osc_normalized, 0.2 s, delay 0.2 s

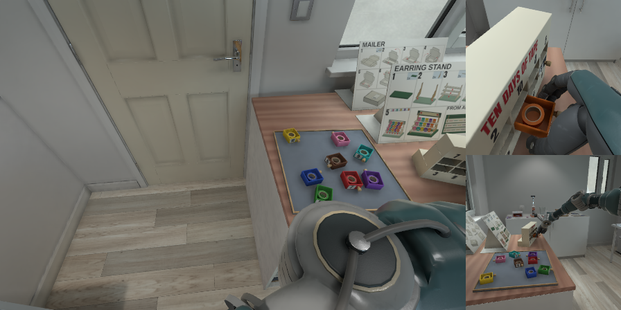R -271 -854 889, 20 -47 -86, -92 -40 0, 54, tips 14 12 124, 24 81 125, 7 82 125, -10 43 57, -22 42 51. Base. Head -50 48. Camera 98 -67 1422, 43 -51 -74, -77 -64 0

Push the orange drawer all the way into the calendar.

[-0.015, 0.028, 0.005, 0.000, 0.000, 0.000, -0.15, 0.007, 0.006, 0.000, 0.000, 0.000, 0.000, 0.000, 0.000, 0.000, 0.000, -0.015, 0.024, 0.007, -0.006, 0.022, 0.000, 0.000, 0.000, 0.000, 0.000]
